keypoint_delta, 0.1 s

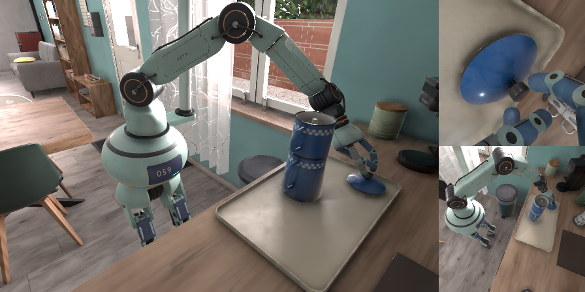R 435 414 614, 42 74 -52, 47 -67 -57, 42, tips 0 34 130, 23 14 146, -23 13 147. Base. Camera 463, 0 47 88, 100 -1 0

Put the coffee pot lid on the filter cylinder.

R502509498502496497498502502t500500500i500500500m500500500 B500500500
